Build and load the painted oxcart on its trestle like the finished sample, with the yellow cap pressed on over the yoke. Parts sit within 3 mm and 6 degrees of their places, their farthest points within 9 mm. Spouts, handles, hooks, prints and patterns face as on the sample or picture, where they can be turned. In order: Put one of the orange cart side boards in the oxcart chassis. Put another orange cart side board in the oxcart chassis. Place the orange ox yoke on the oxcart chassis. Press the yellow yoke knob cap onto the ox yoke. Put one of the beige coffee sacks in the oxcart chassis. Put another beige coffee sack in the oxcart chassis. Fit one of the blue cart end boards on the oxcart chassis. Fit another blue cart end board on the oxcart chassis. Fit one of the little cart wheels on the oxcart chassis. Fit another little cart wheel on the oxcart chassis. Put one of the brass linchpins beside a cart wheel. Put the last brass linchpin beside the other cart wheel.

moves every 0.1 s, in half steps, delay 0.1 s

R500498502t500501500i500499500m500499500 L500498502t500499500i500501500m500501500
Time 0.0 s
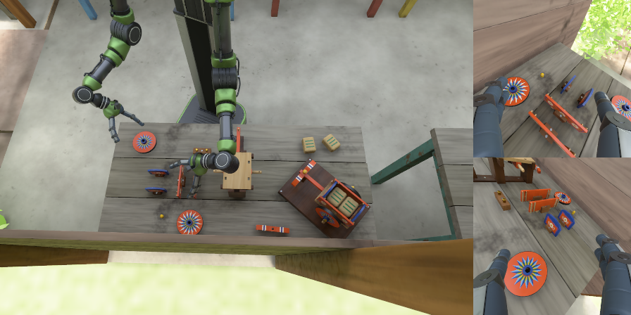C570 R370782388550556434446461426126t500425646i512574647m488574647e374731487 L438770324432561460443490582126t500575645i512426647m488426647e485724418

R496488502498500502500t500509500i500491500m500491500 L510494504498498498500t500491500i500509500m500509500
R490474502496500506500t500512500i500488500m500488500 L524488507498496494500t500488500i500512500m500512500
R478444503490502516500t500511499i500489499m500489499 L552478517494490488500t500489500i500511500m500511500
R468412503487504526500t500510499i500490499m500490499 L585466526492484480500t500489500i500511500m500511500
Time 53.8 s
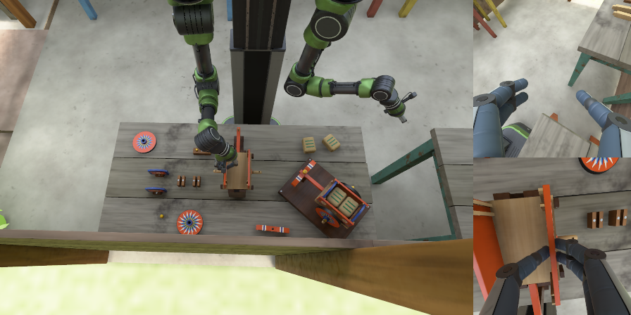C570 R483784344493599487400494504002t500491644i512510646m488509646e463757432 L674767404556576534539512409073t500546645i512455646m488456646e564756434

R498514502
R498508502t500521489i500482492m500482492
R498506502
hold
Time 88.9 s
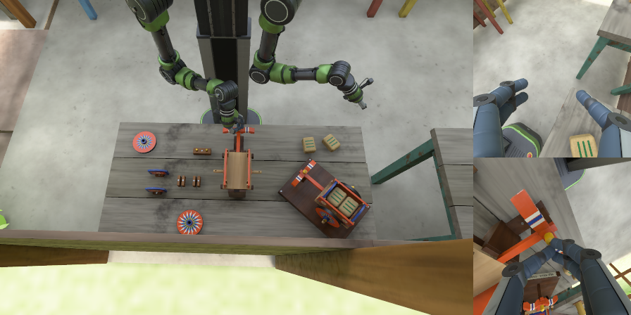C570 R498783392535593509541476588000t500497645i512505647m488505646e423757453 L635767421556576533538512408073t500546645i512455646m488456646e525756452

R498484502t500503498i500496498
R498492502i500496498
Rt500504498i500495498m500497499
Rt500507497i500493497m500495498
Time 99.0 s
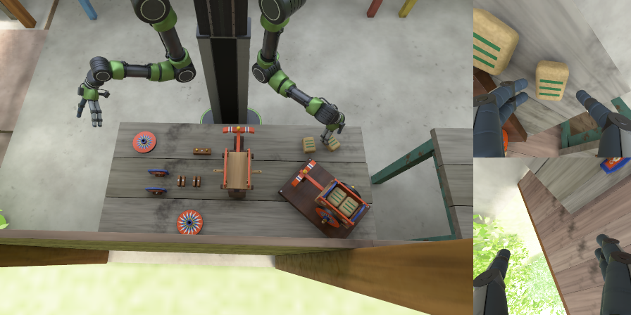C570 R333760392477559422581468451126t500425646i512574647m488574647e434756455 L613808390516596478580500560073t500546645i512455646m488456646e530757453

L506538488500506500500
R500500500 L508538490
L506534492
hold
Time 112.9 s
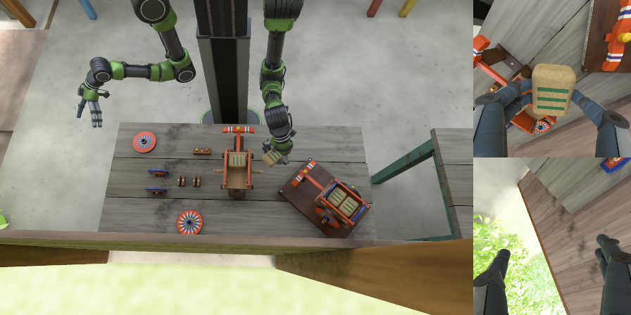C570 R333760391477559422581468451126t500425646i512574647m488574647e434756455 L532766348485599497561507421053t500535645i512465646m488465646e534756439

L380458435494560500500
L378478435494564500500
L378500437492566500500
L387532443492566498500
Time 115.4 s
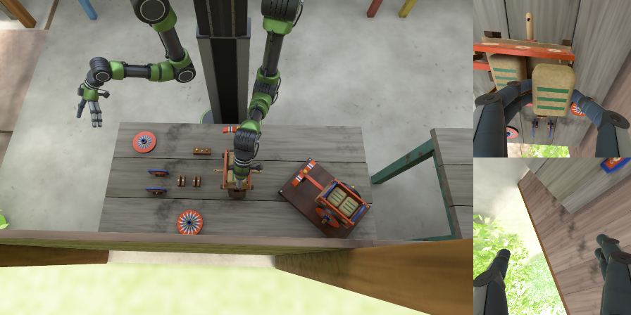C570 R333760392477559422581468451126t500425646i512574647m488574647e434756455 L496775329486599500497500400053t500535645i512465646m488465646e527753423

L500556504
L502544504
L502530502
L502516502
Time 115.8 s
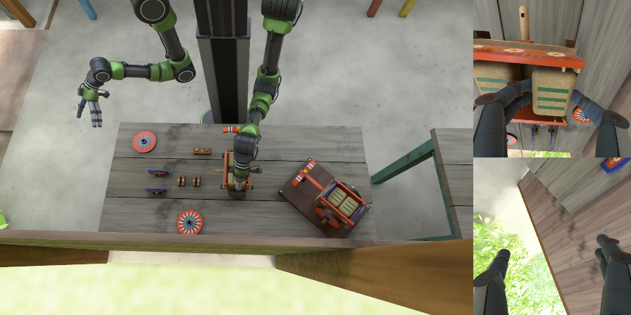C570 R333760392477559422581468451126t500425646i512574647m488574647e434756455 L495784330486599500497500400053t500535645i512465646m488465646e528754426

hold
hold
hold
hold
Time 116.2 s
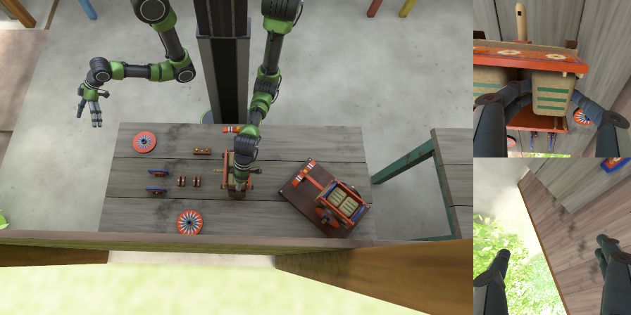C570 R333760392477559422581468451126t500425646i512574647m488574647e434756455 L496786330486599500497500400053t500535645i512465646m488465646e528754427

L500498502t500493499i500505499m500505499
Lt500499500i500501500m500501500
L500496500506500500500t500501500i500498500m500498500
L502494498516500500500t500503500i500497500m500497500
L502492496530500499500t500504500i500496500m500496500
L502490494542500499500
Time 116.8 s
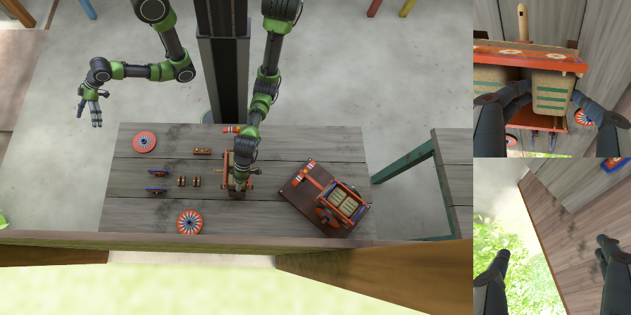C570 R333760392477559422581468451126t500425646i512574647m488574647e434756455 L496786329486599505497505400058t500538645i512462646m488462647e528754425

L500488492552500499500
L500486494556500499500
L502486500548500499500t500501500
L502486510536500499500
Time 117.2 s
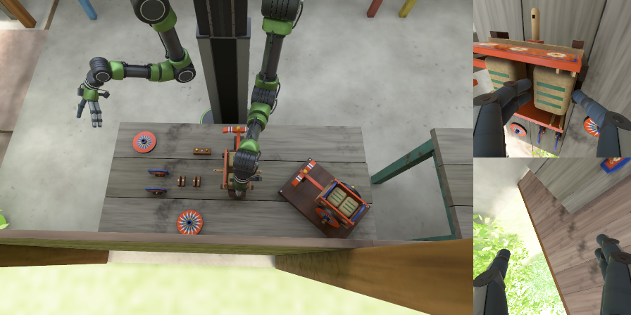C570 R333760391477559422581468451126t500425646i512574647m488574647e434756455 L495785329487594532497532405063t500540645i512460647m488460647e525749411

L503490522522500499500
L501494532
L501496532
L501498528
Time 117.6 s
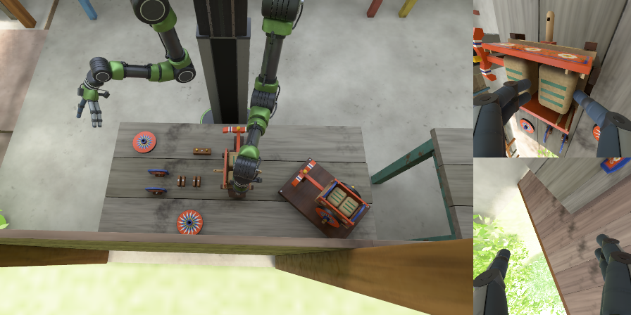C570 R333760391477559422581468451126t500425646i512574647m488574647e434756455 L496783332487589543497543410064t500541645i512460646m488460647e524746405

hold
L502500510
hold
hold
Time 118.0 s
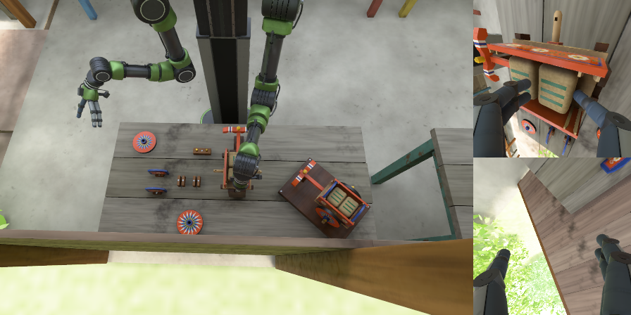C570 R333760392477559422581468451126t500425646i512574647m488574647e434756455 L495783335487589544497544410064t500541645i512460646m488460647e524747407

hold
L500490498
L500482494
L500474490
L502472490
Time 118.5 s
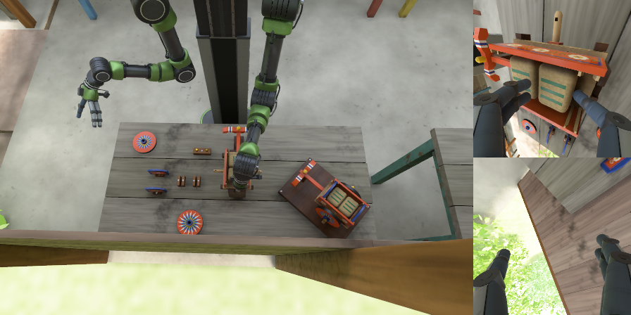C570 R333760392477559422581468451126t500425646i512574647m488574647e434756455 L495782334487589544497544410064t500541645i512460646m488460647e524747407

hold
L502488498
hold
hold
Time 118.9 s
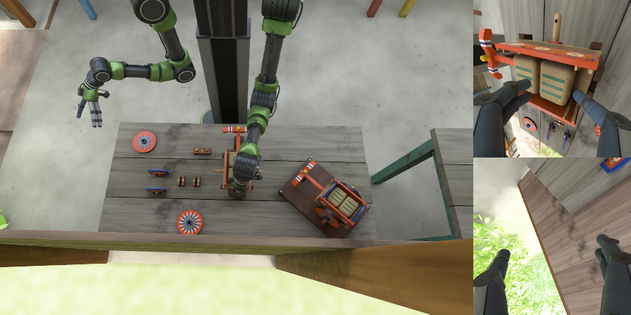C570 R333760391477559422581468451126t500425646i512574647m488574647e434756455 L495779333487589544497544410064t500541645i512460646m488460647e524746405

hold
hold
L492488502498498500500t500492500i500508500m500508500
L480472504496498498500t500488500i500512500m500512500
L456452509492494496500t500488500i500512500m500512500
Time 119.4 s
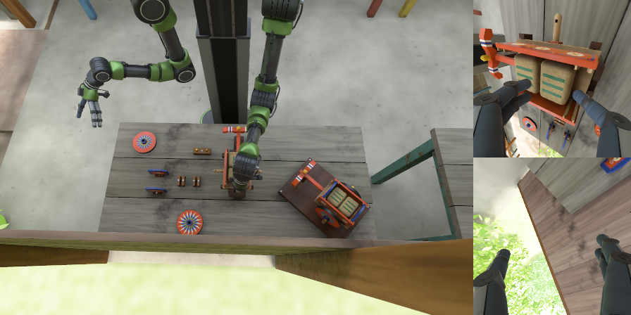C570 R333760392477559422581468451126t500425646i512574647m488574647e434756455 L495778333487589544497544410061t500540645i512462647m488461647e524746405

L432438514490492496500t500488500i500512500m500512500
L404444520486490496500
L385462523484488496500t500496499i500503499m500503499
L373490527482490498500t500498500i500503500m500503500
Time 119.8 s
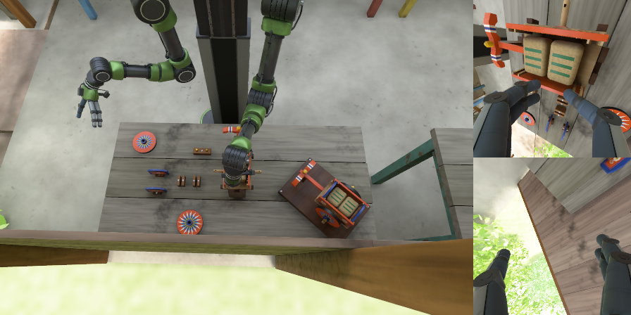C570 R333760392477559422581468451126t500425646i512574647m488574647e434756455 L486770334487592538501539408032t500525645i512476647m488476647e519745405

L369510529480492500500t500498500m500502500
L371528529480494500500t500494499i500505499m500505499
L373538529480496502500t500500501i500501500m500501500
L373544529482498504500t500496499i500504499m500504499
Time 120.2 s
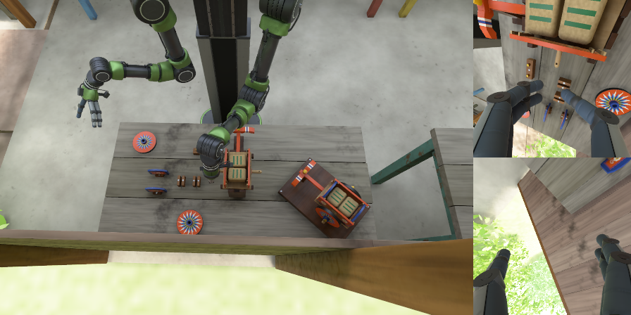C570 R333760392477559422581468451126t500425646i512574647m488574647e434756455 L465771338487595528507529405025t500521645i512479646m488479646e512745408

L375546529482500504500t500500501i500501501m500501501
L375546529482502506500t500496499i500502500m500502500
L375546529480502508500t500500501i500500501m500500501
L375548529480504510500
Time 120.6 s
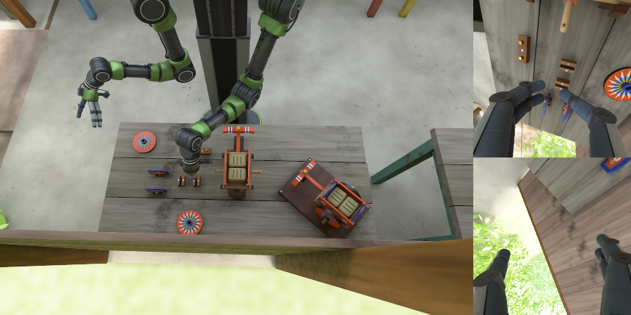C570 R333760392477559422581468451126t500425646i512574647m488574647e434756455 L444778341485597518507520402021t500519645i512481646m488481646e505745412

L375550527480504510500
L377552527482506510500
L381556525484508512500
L387562525484510512500
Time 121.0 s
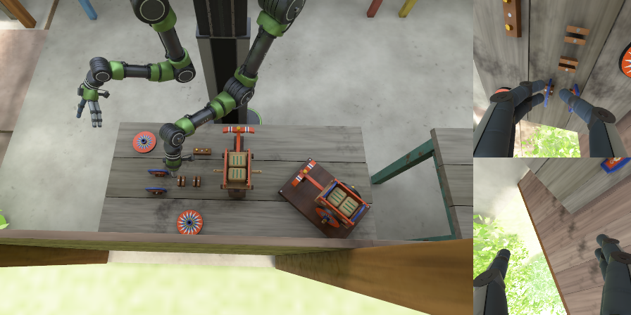C570 R333760392477559422581468451126t500425646i512574647m488574647e434756455 L424786345481598509504510401021t500519646i512481647m488481647e498743415

L397564523486510514500
L418556518488508512500
L444542513
L468526509
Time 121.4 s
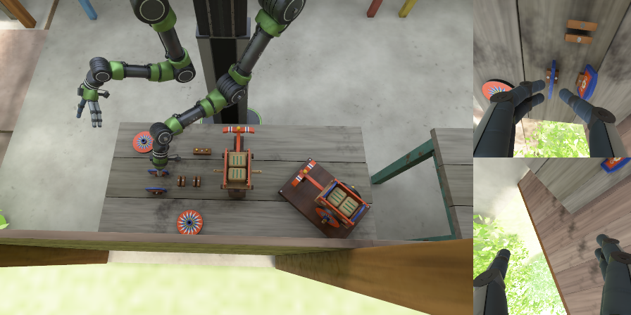C570 R333760392477559422581468451126t500425646i512574647m488574647e434756455 L406796348475597503498502400021t500519646i512481647m488481647e490739415

L486512504498502504500
hold
hold
hold
